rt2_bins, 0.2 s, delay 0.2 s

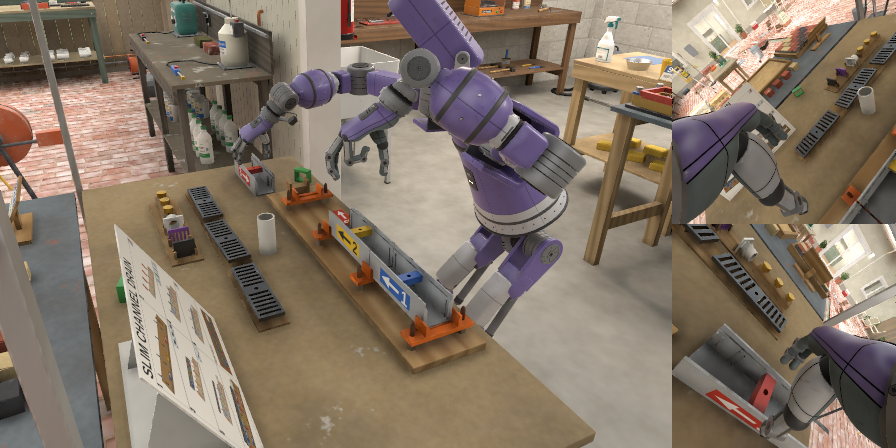R 600 -401 89, 5 -26 -97, 98 18 0, 78, tips 15 0 124, 24 93 125, 7 93 125, -10 40 66. L 477 324 318, 0 0 -100, -99 17 0, 78, tips 15 0 124, 24 -93 125, 6 -93 125, -10 -40 66. Base. Camera 787 1261 728, -24 -85 -47, -96 27 0

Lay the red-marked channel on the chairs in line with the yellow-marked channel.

0 128 128 117 128 128 128 49 128 128 128 128 128 128 128 128 128 128 128 128 128 128 128 128 128 128 46 128 128 128 128 128 128 128 128 128 128 128 128 128 128 128
